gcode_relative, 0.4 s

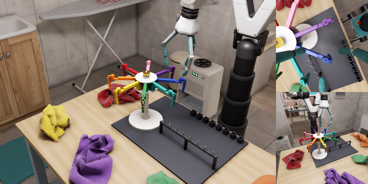R 468 -70 273, 5 -8 -100, -50 86 -10, 84, tips 0 -49 200, 42 24 200, -42 24 200. Base. Camera 1308 514 803, -61 -58 -54, -69 72 0

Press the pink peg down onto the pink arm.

G91 G1 X-5.9 Y-29.0 Z42.4 A3.5 B0.8 C-36.5 S130.0
M100 (thumb) 0.0 -16.8 0.0
M100 (index) 14.0 8.6 0.1
M100 (middle) -14.2 8.7 0.1
